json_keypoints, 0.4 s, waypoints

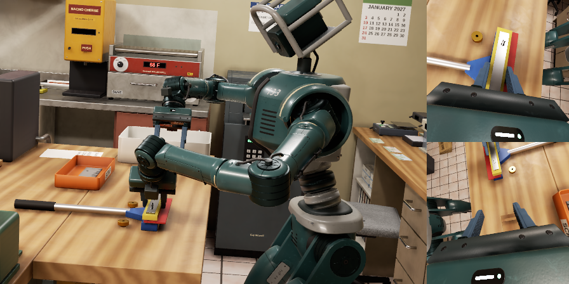R 371 -119 137, 10 65 -75, 99 -16 0, 64. L 426 146 43, -11 -65 -76, -99 17 1, 35. Base. Camera 565 1830 518, -16 -97 -18, -99 15 7
{"right": {"points": [358.3, -197.6, 227.1, 329.5, -112.5, 137.1, 412.2, -126.2, 136.7]}, "left": {"points": [439.7, 223.9, 133.3, 399.1, 151.0, 42.9, 452.9, 141.9, 42.5]}, "base": [0.0, 0.0, 0.000]}

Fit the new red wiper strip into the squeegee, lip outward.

{"right": {"points": [358.2, -197.4, 227.3, 329.4, -112.3, 137.4, 412.2, -126.0, 137.0]}, "left": {"points": [439.5, 223.9, 133.3, 393.4, 151.9, 42.8, 458.4, 141.0, 42.4]}, "base": [-0.3, -0.2, 0.000]}
